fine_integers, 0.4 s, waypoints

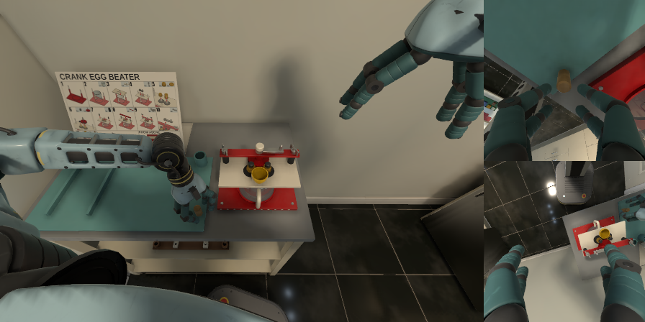R 403 -118 420, 0 0 -100, 0 100 0, 112, tips 19 -66 131, 19 66 131, -19 66 131, -19 -66 131. L 314 213 59, -12 -22 -97, 88 -47 0, 36, tips 19 26 131, 19 -26 131, -19 -26 131, -19 26 131. Base. Camera 125 24 585, 60 19 -78, 30 -95 0
40289,-11802,42001,0,-31399,26,11170,1856,-6587,13115,1857,6573,13120,-1857,6573,13120,-1857,-6571,13121,31447,21268,5886,25627,15471,-3307,3605,1869,2613,13075,1857,-2612,13097,-1857,-2609,13093,-1857,2572,13103,0,0,0

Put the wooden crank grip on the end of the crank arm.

40235,-11791,42022,1,-31407,14,11170,1856,-6583,13117,1857,6567,13123,-1857,6567,13123,-1857,-6567,13123,31447,21268,5086,25706,15424,-3120,3631,1870,2609,13077,1857,-2668,13009,-1857,-2568,13101,-1857,2544,13115,-18,0,1
